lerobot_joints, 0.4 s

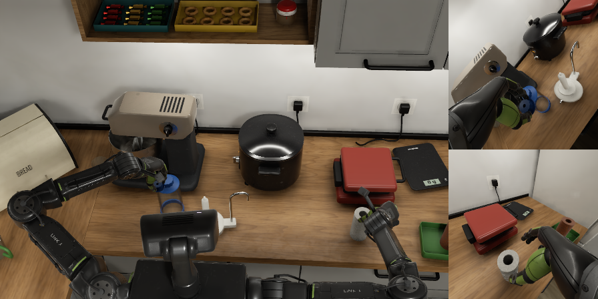R joints 22 100 -39 105 -125 37 -78, 469 -539 160, 43 28 -86, 54 -84 0, 81, tips 15 -1 125, 24 94 125, 6 95 126, -10 40 66, -21 39 60. L joints 120 54 -108 115 84 -60 44, 480 171 266, 0 0 -100, -93 37 0, 24, tips 15 -26 124, 24 -65 125, 7 -67 125, -10 -43 56, -22 -42 51. Torso joints 467. Camera -603 -194 1637, 67 9 -74, 8 -100 -4
{"right_j1.pos": 22.3, "right_j2.pos": 100.3, "right_j3.pos": -39.3, "right_j4.pos": 105.0, "right_j5.pos": -125.0, "right_j6.pos": 36.5, "right_j7.pos": -77.6, "right_grip.pos": 84, "right_thumb_x.pos": 15.2, "right_thumb_y.pos": -1.0, "right_thumb_z.pos": 124.6, "right_index_x.pos": 23.8, "right_index_y.pos": 94.4, "right_index_z.pos": 125.5, "right_middle_x.pos": 6.5, "right_middle_y.pos": 94.6, "right_middle_z.pos": 125.6, "right_ring_x.pos": -9.9, "right_ring_y.pos": 40.5, "right_ring_z.pos": 65.8, "right_little_x.pos": -21.4, "right_little_y.pos": 38.7, "right_little_z.pos": 59.6, "left_j1.pos": 120.0, "left_j2.pos": 54.0, "left_j3.pos": -107.9, "left_j4.pos": 115.4, "left_j5.pos": 84.0, "left_j6.pos": -60.2, "left_j7.pos": 43.7, "left_grip.pos": 26, "left_thumb_x.pos": 14.5, "left_thumb_y.pos": -26.5, "left_thumb_z.pos": 124.2, "left_index_x.pos": 24.0, "left_index_y.pos": -65.3, "left_index_z.pos": 125.3, "left_middle_x.pos": 6.8, "left_middle_y.pos": -66.6, "left_middle_z.pos": 125.5, "left_ring_x.pos": -10.3, "left_ring_y.pos": -43.2, "left_ring_z.pos": 56.0, "left_little_x.pos": -21.9, "left_little_y.pos": -41.8, "left_little_z.pos": 51.0, "t1.pos": 467.1}

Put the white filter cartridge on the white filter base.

{"right_j1.pos": 21.9, "right_j2.pos": 96.2, "right_j3.pos": -39.1, "right_j4.pos": 105.0, "right_j5.pos": -130.3, "right_j6.pos": 38.6, "right_j7.pos": -74.8, "right_grip.pos": 73, "right_thumb_x.pos": 15.3, "right_thumb_y.pos": 6.9, "right_thumb_z.pos": 124.8, "right_index_x.pos": 23.7, "right_index_y.pos": 89.3, "right_index_z.pos": 125.6, "right_middle_x.pos": 6.4, "right_middle_y.pos": 89.5, "right_middle_z.pos": 125.1, "right_ring_x.pos": -9.9, "right_ring_y.pos": 41.0, "right_ring_z.pos": 65.4, "right_little_x.pos": -21.2, "right_little_y.pos": 38.7, "right_little_z.pos": 59.7, "left_j1.pos": 120.0, "left_j2.pos": 54.0, "left_j3.pos": -107.9, "left_j4.pos": 115.3, "left_j5.pos": 84.0, "left_j6.pos": -60.2, "left_j7.pos": 43.7, "left_grip.pos": 10, "left_thumb_x.pos": 15.4, "left_thumb_y.pos": -38.6, "left_thumb_z.pos": 121.1, "left_index_x.pos": 22.7, "left_index_y.pos": -58.1, "left_index_z.pos": 123.4, "left_middle_x.pos": 6.7, "left_middle_y.pos": -61.4, "left_middle_z.pos": 123.6, "left_ring_x.pos": -10.4, "left_ring_y.pos": -43.5, "left_ring_z.pos": 55.8, "left_little_x.pos": -21.5, "left_little_y.pos": -41.7, "left_little_z.pos": 51.0, "t1.pos": 467.1}
